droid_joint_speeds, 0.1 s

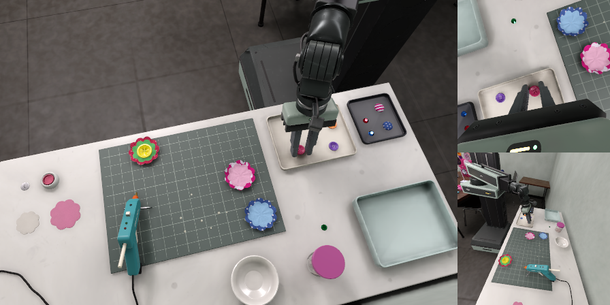R joints -59 74 8 -74 153, 360 587 875, 3 30 -95, 100 -9 0, 26. Torso joints 620. Camera 614 841 1619, -10 -36 -93, -97 23 1

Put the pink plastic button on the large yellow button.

[0.00, 0.000, 0.00, 0.00, 0.00, 0.81, 0.000]
